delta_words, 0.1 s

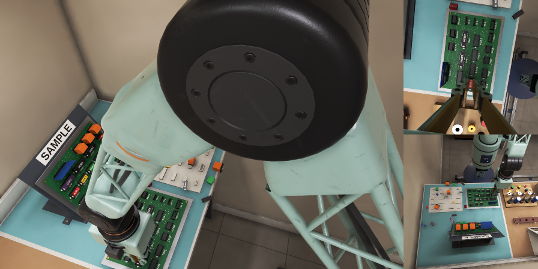R -185 857 259, 0 100 0, 95 0 -30, 13. Camera 907, -1 77 64, 100 1 0

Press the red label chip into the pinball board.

R left 1 down 3 close 4
